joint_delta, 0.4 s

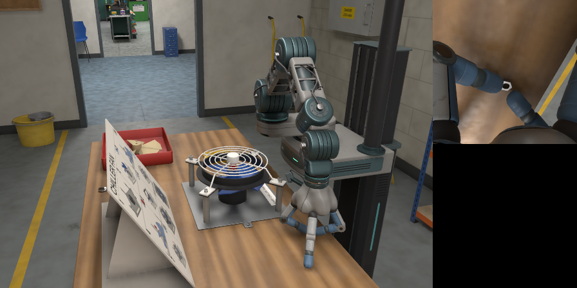R joints 4 -86 43 91 0 46 -68, 285 424 -8, 0 1 -100, -86 50 0, 13, tips 0 -16 127, 125 0 138, 0 16 128, -126 0 136. Torso joints 596. Base. Camera 723 1159 597, -23 -90 -38, -97 25 -1

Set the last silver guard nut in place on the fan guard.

R502498506503500490500499t500501500i500500500m500499500r503500503 B500500500
